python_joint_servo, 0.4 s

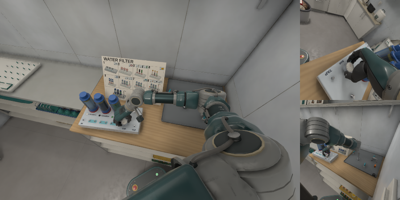R joints 41 42 -69 101 72 -51 -35, 438 -28 81, 1 -1 -100, 15 99 -1, 31, tips 15 24 124, 23 70 125, 6 71 125, -10 40 63, -21 39 57. Torso joints 827. Base. Head -27 56. Camera 117 -36 736, 50 -25 -83, -45 -89 0
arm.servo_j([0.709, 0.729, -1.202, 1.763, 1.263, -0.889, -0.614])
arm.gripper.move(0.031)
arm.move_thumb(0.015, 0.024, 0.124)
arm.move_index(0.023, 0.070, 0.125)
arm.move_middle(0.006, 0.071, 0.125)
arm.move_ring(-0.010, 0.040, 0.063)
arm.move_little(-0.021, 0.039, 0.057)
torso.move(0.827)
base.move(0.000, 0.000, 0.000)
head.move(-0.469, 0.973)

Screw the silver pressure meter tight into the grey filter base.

arm.servo_j([0.396, 0.653, -0.972, 1.972, 0.428, -1.037, 0.420])
arm.gripper.move(0.016)
arm.move_thumb(0.016, 0.039, 0.121)
arm.move_index(0.022, 0.063, 0.124)
arm.move_middle(0.005, 0.062, 0.123)
arm.move_ring(-0.010, 0.040, 0.059)
arm.move_little(-0.021, 0.040, 0.053)
head.move(-0.468, 0.972)
